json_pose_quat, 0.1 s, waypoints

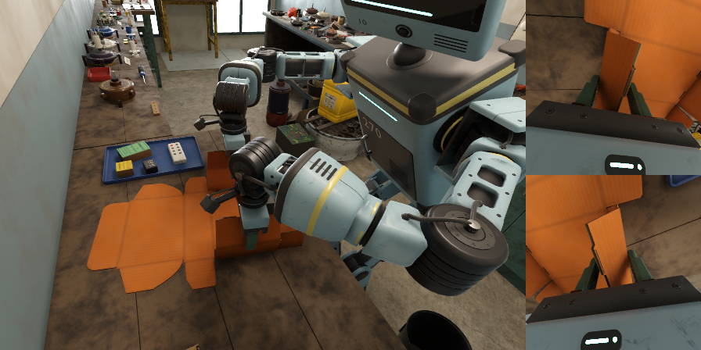R 557 -43 83, 1 7 -100, -8 -99 -7, 51. L 572 191 83, 0 -6 -100, -8 -99 6, 50. Base. Camera 688 560 574, -27 -72 -64, -95 29 7
{"right": {"position": [0.557, -0.043, 0.083], "rotation": [0.035, -0.999, 0.042, -0.001], "gripper": 0.051}, "left": {"position": [0.572, 0.191, 0.083], "rotation": [0.032, 0.999, -0.042, 0.003], "gripper": 0.050}, "base": [0.000, 0.000, 0.000]}

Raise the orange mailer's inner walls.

{"right": {"position": [0.557, -0.074, 0.079], "rotation": [0.040, -0.998, 0.042, 0.000], "gripper": 0.064}, "left": {"position": [0.577, 0.222, 0.080], "rotation": [0.037, 0.998, -0.042, 0.002], "gripper": 0.063}}
